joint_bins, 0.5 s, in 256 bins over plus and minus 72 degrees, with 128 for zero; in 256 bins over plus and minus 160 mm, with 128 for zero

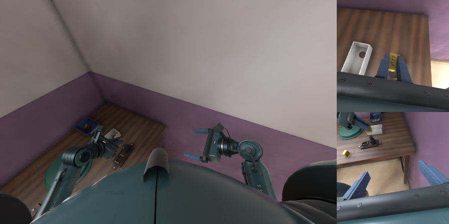R joints -22 7 7 135 -124 79 -57, 327 -125 185, 44 71 -55, 87 -49 6, 110. L joints -18 20 1 124 31 -61 152, 401 228 108, 63 -29 -72, -55 -82 -15, 17. Torso joints 494. Base. Camera 108 -6 640, 66 -5 -75, -7 -100 0

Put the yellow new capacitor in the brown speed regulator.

128 128 128 128 128 128 128 255 106 116 133 132 119 142 118 0 128 128 128 128
